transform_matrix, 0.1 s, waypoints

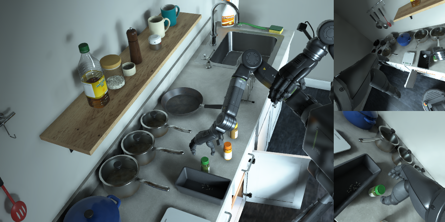R 480 -319 156, 0 0 -100, 87 -50 0, 71, tips 15 4 124, 21 90 125, 4 90 125, -12 91 122, -27 92 108. L 302 -4 686, 0 0 -100, -100 0 0, 96, tips 15 12 123, 21 -106 124, 4 -106 125, -13 -107 122, -28 -104 102. Camera 909 758 1439, -19 -73 -65, -94 33 -10
right matrix: 0.497 0.868 0.001 0.480 0.868 -0.497 -0.004 -0.319 -0.003 0.003 -1.000 0.156; gripper: 0.071; thumb: 0.015 0.004 0.124; index: 0.021 0.090 0.125; middle: 0.004 0.090 0.125; ring: -0.012 0.091 0.122; little: -0.027 0.092 0.108
left matrix: 0.000 -1.000 0.002 0.302 -1.000 0.000 0.000 -0.004 0.000 -0.002 -1.000 0.686; gripper: 0.096; thumb: 0.015 0.012 0.123; index: 0.021 -0.106 0.124; middle: 0.004 -0.106 0.125; ring: -0.013 -0.107 0.122; little: -0.028 -0.104 0.102

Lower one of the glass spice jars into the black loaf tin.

right matrix: 0.496 0.868 0.000 0.478 0.868 -0.496 0.002 -0.318 0.002 -0.001 -1.000 0.143; gripper: 0.060; thumb: 0.015 0.010 0.124; index: 0.021 0.082 0.125; middle: 0.004 0.082 0.125; ring: -0.012 0.082 0.122; little: -0.027 0.086 0.109
left matrix: 0.000 -1.000 0.002 0.302 -1.000 0.000 -0.001 -0.004 0.001 -0.002 -1.000 0.686
